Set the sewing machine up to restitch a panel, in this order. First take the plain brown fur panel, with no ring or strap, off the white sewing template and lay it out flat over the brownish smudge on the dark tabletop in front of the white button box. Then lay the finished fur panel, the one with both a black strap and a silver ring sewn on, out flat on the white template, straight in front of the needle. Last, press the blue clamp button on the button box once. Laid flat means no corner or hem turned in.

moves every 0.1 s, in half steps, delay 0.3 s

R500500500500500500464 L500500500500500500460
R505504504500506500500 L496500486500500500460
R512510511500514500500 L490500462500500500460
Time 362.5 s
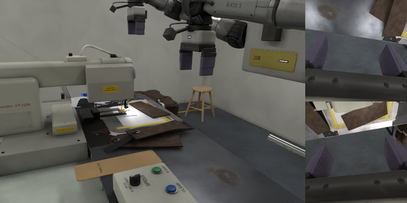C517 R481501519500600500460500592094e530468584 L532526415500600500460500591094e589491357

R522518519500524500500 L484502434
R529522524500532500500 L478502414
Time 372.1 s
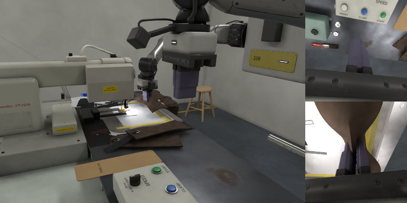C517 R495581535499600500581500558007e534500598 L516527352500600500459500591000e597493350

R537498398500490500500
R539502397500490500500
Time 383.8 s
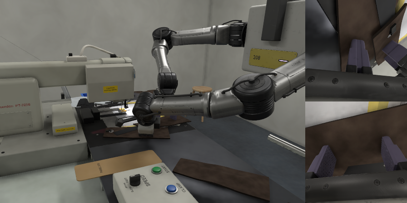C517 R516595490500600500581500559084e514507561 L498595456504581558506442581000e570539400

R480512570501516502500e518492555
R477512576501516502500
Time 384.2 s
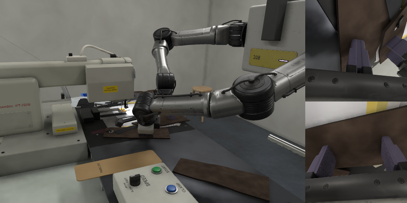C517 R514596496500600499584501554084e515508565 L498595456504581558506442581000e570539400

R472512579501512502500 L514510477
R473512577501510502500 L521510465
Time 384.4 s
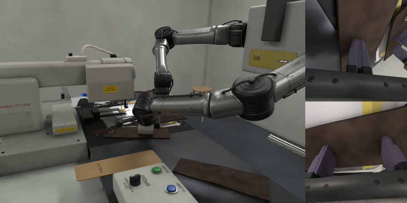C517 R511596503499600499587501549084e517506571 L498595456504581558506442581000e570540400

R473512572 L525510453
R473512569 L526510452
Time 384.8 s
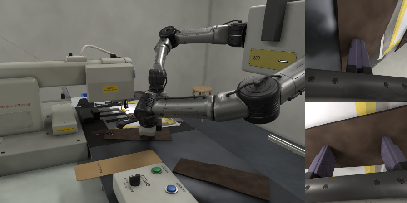C517 R505596519499600499591501542084e524506584 L500595451503581558506442581000e572540396

R476510537502500499500 L525510453
R474510514 L524510459e518498465
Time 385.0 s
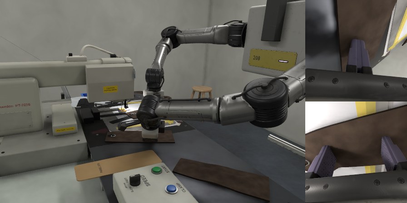C517 R502596525499600499591501542084e527505588 L502595446503581558506442581000e575541391

R472510497 L518510469
R476510492 L512510478
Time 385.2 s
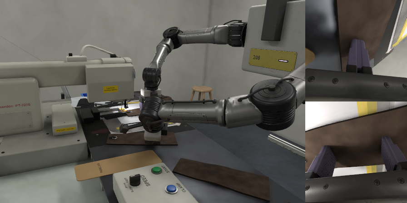C517 R499596530500600499591501541084e530506592 L504595442503581558506442581000e577541387

R487510494 L510510489
hold
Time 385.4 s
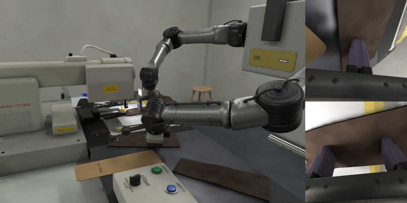C517 R496596531500600500591500541084e530506592 L506595438503581558506442581000e579541383

R502510499
hold
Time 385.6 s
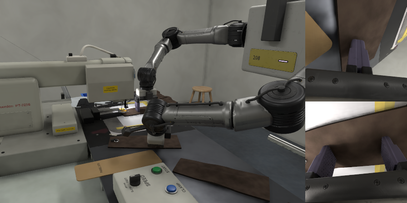C517 R493596530500600500591500541084e529506590 L506595436503581558506442581000e580540381

R503506501 L507506496
R506484501 L509484487
R510458501500500500510 L509456477
R522432490 L507432462497498499500
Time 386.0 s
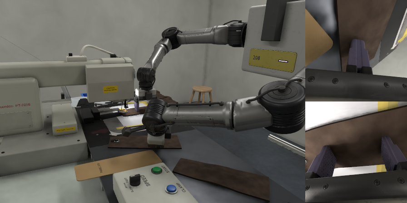C517 R493596530500600500591500541084e528506590 L507595436503581558506442581000e580540381

R536418482e514466522 L504428450494494502500
R550418475 L501444435485486502500e519454448
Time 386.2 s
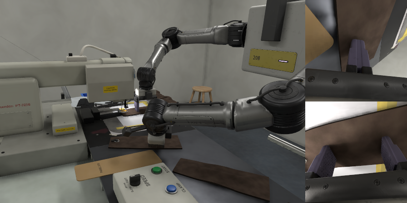C517 R493594530500600500591500541084e529506590 L507594435504581558506442581000e580540380

R562424470 L502462425477480505500
R565430468 L500472419473478506500
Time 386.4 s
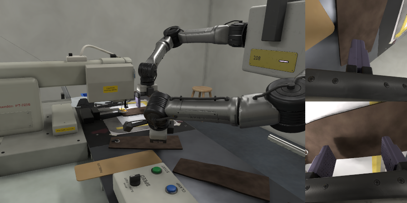C517 R496587529500600500591500541084e530504593 L508587432503582557505443582000e582537376

R559436470 L500480415473478506500
R546448475 L499480413473478506500
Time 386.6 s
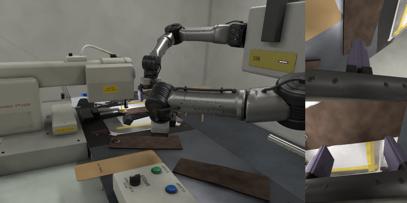C517 R500578527499600500591501541094e532500595 L508581425500585553502447585000e584532370

R532466484 L498478411473478506500
R518482491 L499478413472478504500e521460470
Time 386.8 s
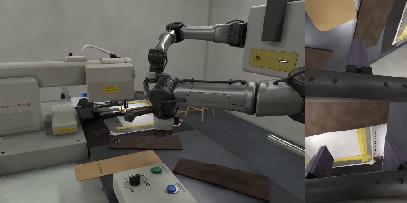C517 R508571523499600500591501541094e533497596 L509578416494589544495456589000e586527365

L501478412472476504500e521462473
L501476412473476506500e522468474
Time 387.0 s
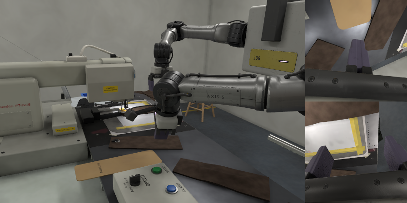C517 R513565521499600500591501541094e534496597 L508575407489593534489465593000e589524361

L501478412473478506500e521472477
L500482415473478506500e519472481
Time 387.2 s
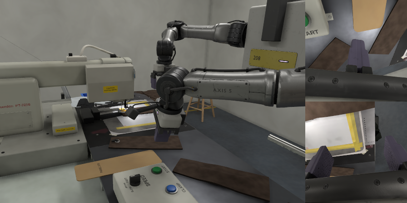C517 R515562520499600500591501541094e534495597 L508573398485596523481474595000e591520357

L502488418473478506500
L506506416481484503500
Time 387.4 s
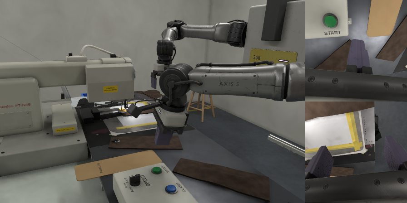C517 R515562520500600500591500541094e533495596 L509570388481597512473483595000e594516355

L509526418
L509532432497498499500
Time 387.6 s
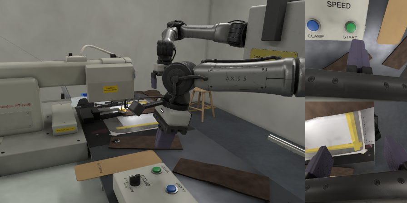C517 R515562519500600500591500541094e533495596 L509568379479598500466492594000e595513352

L507528455498500501500
L503516479
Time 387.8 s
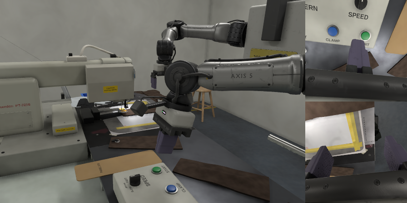C517 R515562520500600500591500541094e533495596 L509568370477597491460499592000e597512351

L500506493
hold
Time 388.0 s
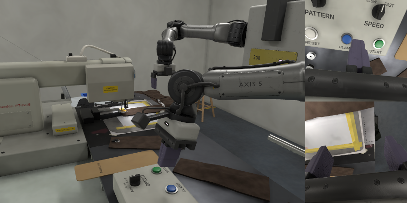C517 R515562519500600500591500541094e533495596 L510572362478597490459500591000e599514350

hold
hold
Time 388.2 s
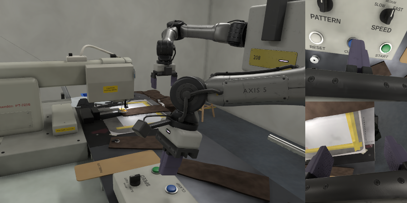C517 R515562520500600500591500541094e533495596 L511574359478597490459500591000e600515349

hold
R499500498
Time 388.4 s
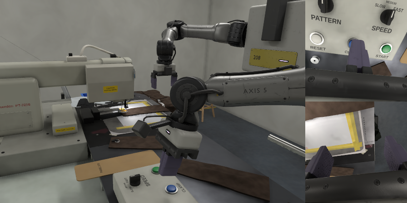C517 R515562520500600500591500541094e533495596 L511574359477597490459500591000e600515349

hold
hold
hold
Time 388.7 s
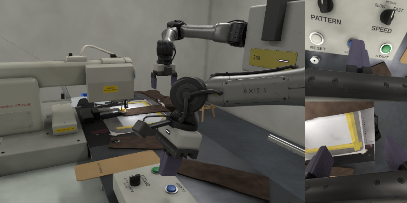C517 R515562520500600500591500541094e533495596 L511574359477597490459500591000e600515349

L500522500
L502542499
L503542501
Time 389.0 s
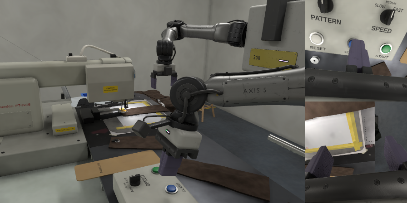C517 R515562519500600500591500541094e533495596 L511574359477597490459500591000e600515349

L501530502e498508504
L500522500
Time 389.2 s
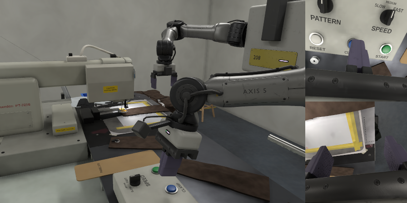C517 R515562519500600500591500541094e533495596 L510575359477597490459500591000e600516350

L500518500
L500514500
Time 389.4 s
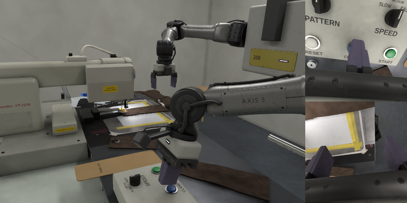C517 R515562519500600500591500541094e533495596 L511580359478597490459500591000e600518350

L500508500
L500490500
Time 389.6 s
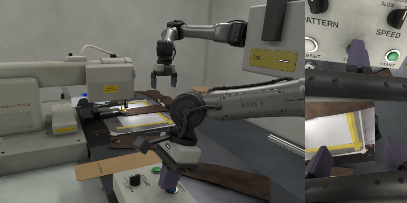C517 R515562519500600500591500541094e533495596 L511582359477597490459500591000e600519351

L500466500500500500540
L504438502500500500540
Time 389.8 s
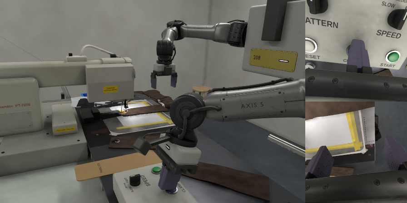C517 R515562519500600500591500541094e533495596 L511583359477597490459500591000e600519351

L509418504500500500540
L521414508500500500540e524454478
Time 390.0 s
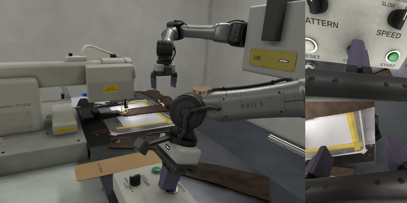C517 R515562519500600500591500541094e533495596 L511582359478597490459500591000e600518351

L535418513500500500540e533454474
R500500500 L541426516500500500540
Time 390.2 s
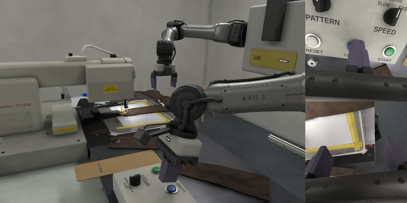C517 R515562519500600500591500541094e533495596 L511576360478597490459500591000e600516349

L539434516500500500540
L530450514500500500540
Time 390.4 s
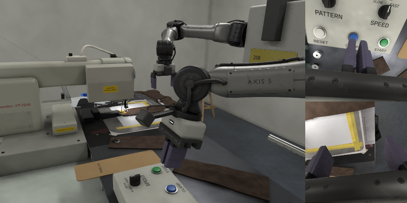C517 R515562519500600500591500541094e533495596 L513566360477597490459500591011e603511347

L520466509502500499540
L510482505502500499540
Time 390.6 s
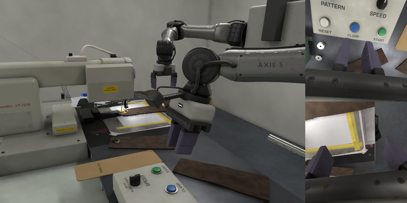C517 R515562519500600500591500541094e533495596 L518558362477597490459500591029e607507344

L502494503500500500538
hold
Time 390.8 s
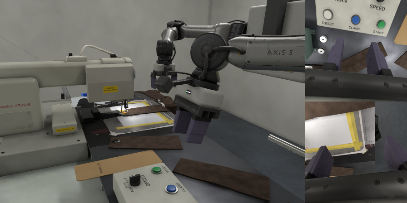C517 R515562519500600500591500541094e533495596 L521552364477597489459500591047e609505343

hold
hold
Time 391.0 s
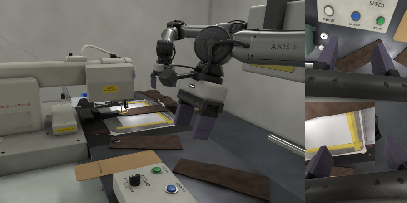C517 R515562519500600500591500541094e533495596 L522550364477597490459500591065e610504342

hold
hold
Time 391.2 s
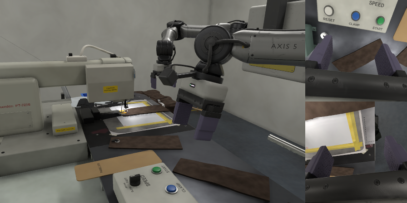C517 R515562519500600500591500541094e533495596 L522550364477597490459500591083e610504342

hold
hold
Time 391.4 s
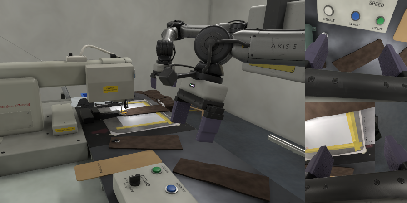C517 R515562519500600500591500541094e533495596 L522550364477597490459500591094e610504342

hold
hold
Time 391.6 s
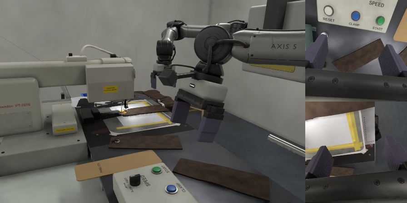C517 R515562519500600500591500541094e533495596 L522550364477597490459500591094e610504342

hold
hold
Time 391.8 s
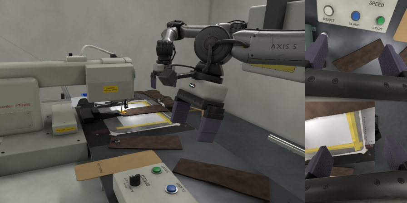C517 R515562519500600500591500541094e533495596 L522550364477597490459500591094e610504342

hold
hold
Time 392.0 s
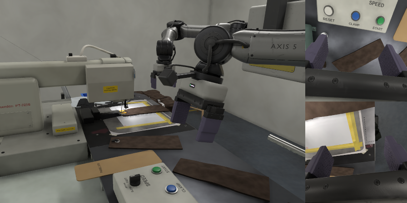C517 R515562519500600500591500541094e533495596 L522550364477597490459500591094e610504342

hold
hold
